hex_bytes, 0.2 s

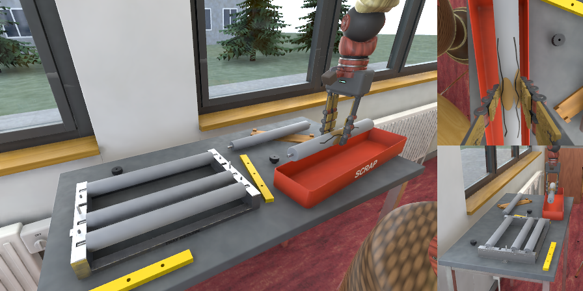R 319 281 592, -1 100 0, -54 -1 84, 36. Camera 1254, -1 46 89, 100 3 0

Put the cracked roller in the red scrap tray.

691775856800800800CAF
